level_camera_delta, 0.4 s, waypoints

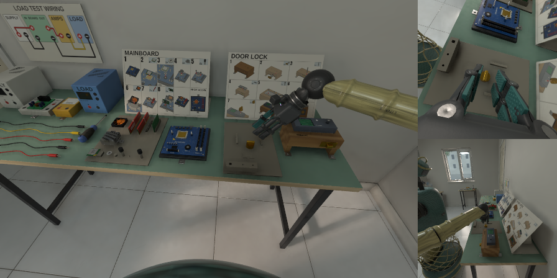R 194 443 533, -57 82 7, 12 0 99, 30. Camera 1342, 0 68 74, 100 0 0

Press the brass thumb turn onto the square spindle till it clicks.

R471547504500494500500
